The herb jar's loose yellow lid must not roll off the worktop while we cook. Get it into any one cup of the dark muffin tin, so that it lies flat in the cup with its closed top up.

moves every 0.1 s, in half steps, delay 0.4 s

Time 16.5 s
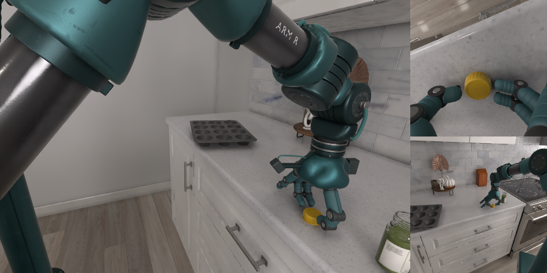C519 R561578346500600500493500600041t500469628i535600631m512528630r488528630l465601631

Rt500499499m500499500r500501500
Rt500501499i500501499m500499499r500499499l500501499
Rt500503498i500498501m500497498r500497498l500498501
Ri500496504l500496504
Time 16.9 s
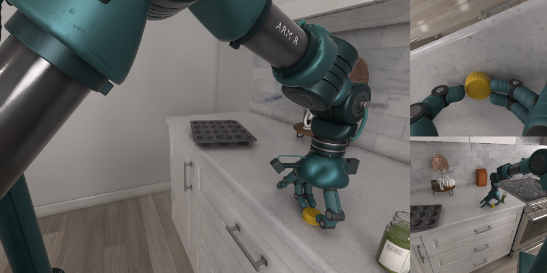C519 R561578346500600500493500600032t500472629i535600631m512523631r488522630l465600631

Rt500505498i500495504m500495498r500496499l500495504
Ri500496503l500496503
R499496502r500495499
R496486505t500505498i500496503l500496503
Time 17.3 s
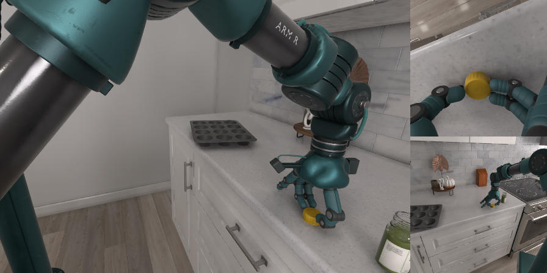C519 R561578346500600500493500600031t500473628i535597634m512522631r488522630l465597634

R491476518500496500500i500496503m500495498l500496503
R483468535500490500500
R471466553500480500500
R460466570501470498500
R453470585501466498500
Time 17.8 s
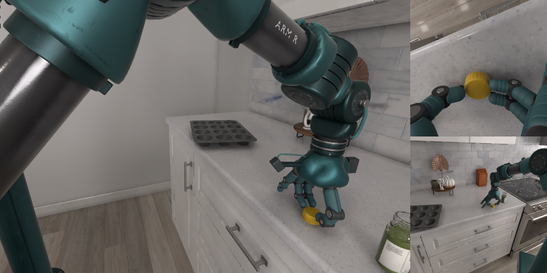C519 R561577346500600500493500600031t500473628i535592638m512522631r488521631l465592638

R449476594501464498500
R448482599501464498500
R446484600501464498500
R446486600501464498500
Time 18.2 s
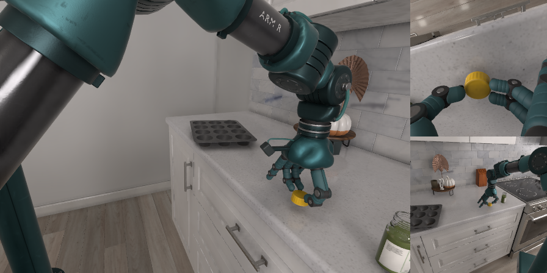C519 R556571355500600500481500598031t500473628i535589640m512522631r488521631l465589640

R446488598501464498500
R445490599501464498500
R445492599501464498500
R445494602501464498500
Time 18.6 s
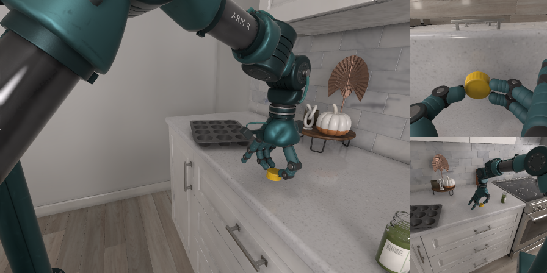C519 R545566375502600501457500591031t500473629i535589640m512522631r488521631l465589640

R446494600503466500500
R445496602503464500500
R446498600501464498500
R445498599501464498500
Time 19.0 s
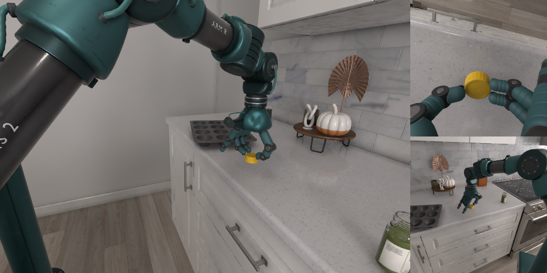C519 R534564394502600502437500577031t500473628i535589640m512522631r488521631l465589640

R445498599501464498500
R448500599501466498500
R445502602502466497500
R446504598504464498500
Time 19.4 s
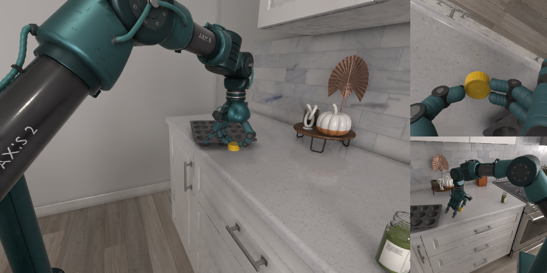C519 R524563414502600503420500559031t500473629i535589640m512522631r488521631l465589640

R449504594501464498500
R457506581501464498500
R461508571502464497500
R472506552502468497500
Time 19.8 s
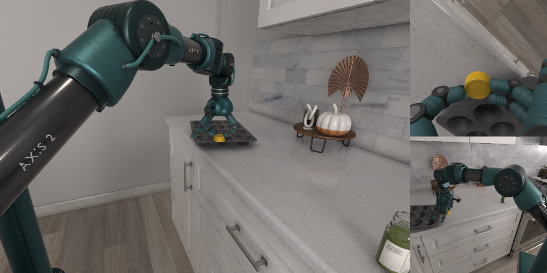C519 R513563434503600504408501539031t500473629i535589640m512522631r488521631l465589640

R480506538501476498500
R490502523501486498500
R494502511500494500500
hold
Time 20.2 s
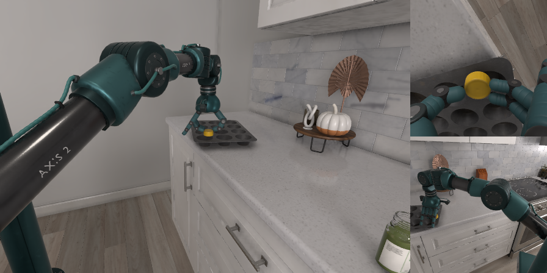C519 R504564451503600506401502514031t500473629i535589640m512522631r488521631l465589640

hold
hold
R500512503
R501526506499500502500
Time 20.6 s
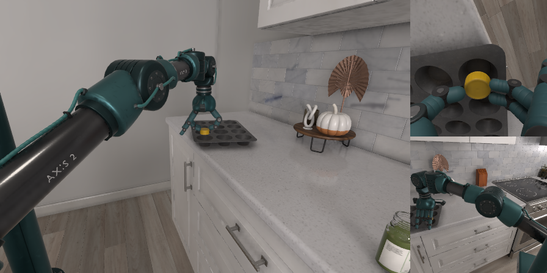C519 R501565456503600507400503503031t500473629i535589640m512522631r488521631l465589640

R501538506496500502500
R502536504
R500528503497500500500
R502518501497500500500
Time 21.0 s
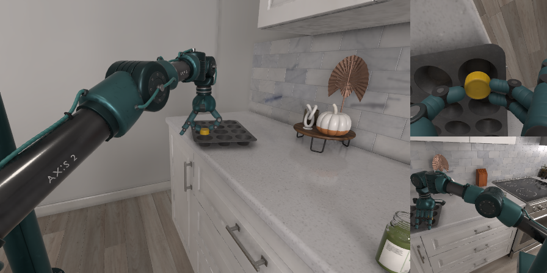C519 R501565456503600507400503503031t500473629i535589640m512522631r488521631l465589640

R499510502
hold
R500500500
hold
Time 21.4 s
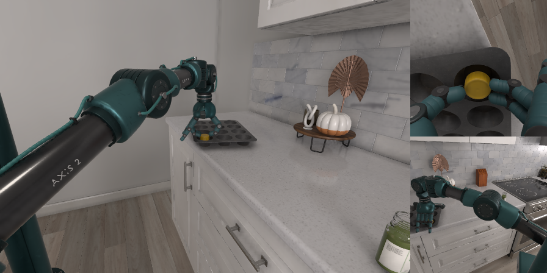C519 R501572457502600505400502503031t500473629i535589640m512522631r488521631l465589640

hold
Rt500503499m500497499r500498499
Rt500501500m500499500r500499500
Rt500499500m500501500r500501500
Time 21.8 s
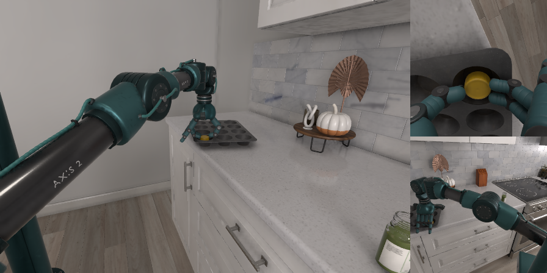C519 R501573457502600504400502503031t500473629i535589640m512521631r488521631l465589640

hold
Rt500498500m500502500r500502500
Rt500497500i500503498m500504500r500504500l500503498
Rt500495500i500506495m500506500r500506500l500506495
Rt500497500i500509493l500509493
Rm500505500
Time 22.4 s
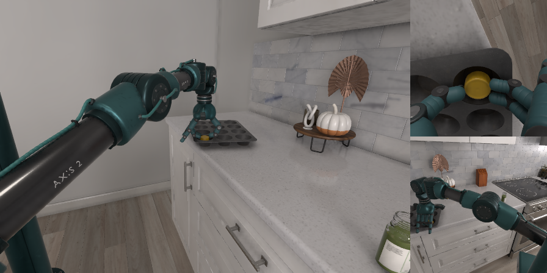C519 R501573457502600504400502503032t500472629i535589640m512522631r488522631l465589640

Rm500504500
hold
Ri500504497l500504497
Rt500501500i500504497l500504497
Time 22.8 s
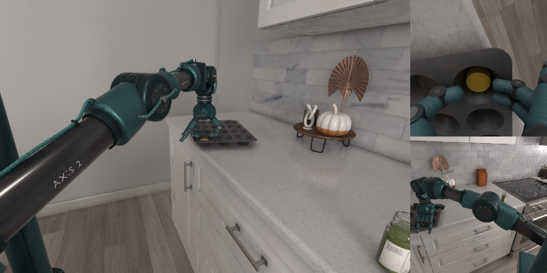C519 R501573457502600504400502503039t500469628i535592638m512526630r488527631l465592638

Ri500504497m500501501l500504497
Ri500504496l500504496
R500500500i500504496l500504496
R500494500
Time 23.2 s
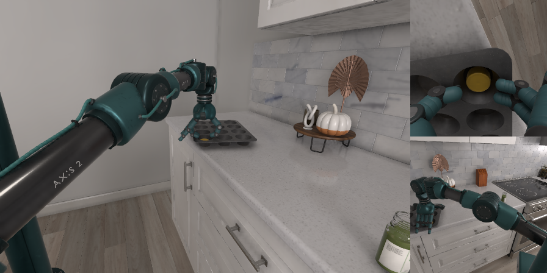C519 R501573457502600504400502503042t500468628i535597634m512530630r488528631l465597634

R500484500m500500501
R498468499503500500500m500499500
R497450495504500498500
R496426489508500496500
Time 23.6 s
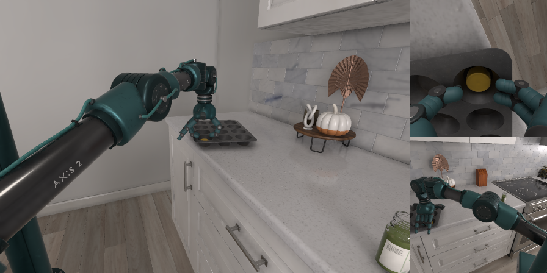C519 R501573457502600504400502503042t500469628i535601630m512530630r488528631l465601630

R492410481511500496500
R490404477511500496500
R490414474508500496500
R490436477
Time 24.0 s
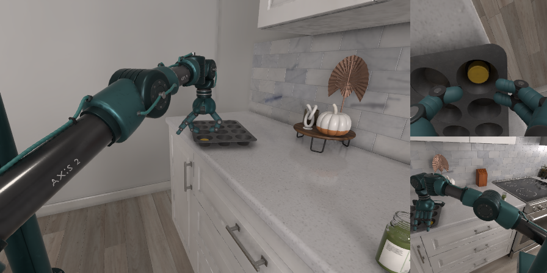C519 R501566457503600506400502503041t500469628i535603629m512529631r488528631l465603629

R492452481
R494472488
R497486495
hold
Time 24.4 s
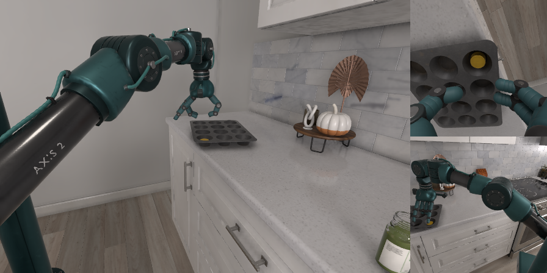C519 R499548453506599513400505503041t500469628i535603629m512529631r488528631l465603629

hold
hold
hold
hold
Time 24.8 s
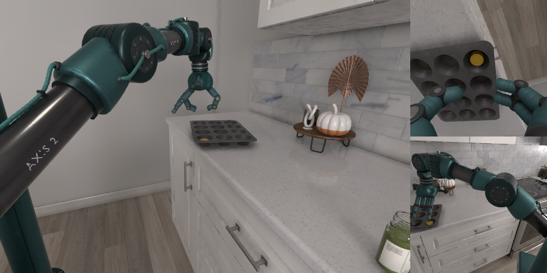C519 R498543450506599513400505503041t500469628i535603629m512529631r488528631l465603629

hold
hold
hold
hold
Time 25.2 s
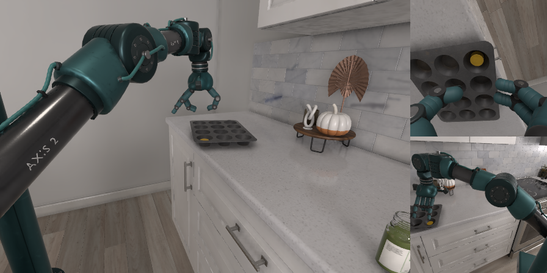C519 R498543450506599512400505503041t500469628i535603629m512529631r488528631l465603629

hold
hold
hold
hold
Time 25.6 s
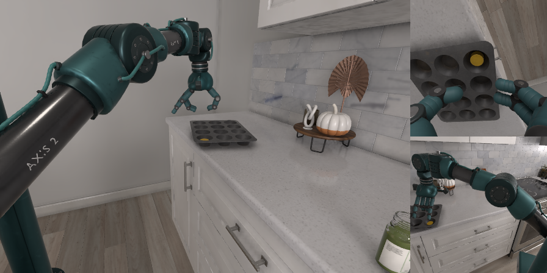C519 R498543450506599512400505503041t500469628i535603629m512529631r488528631l465603629

done
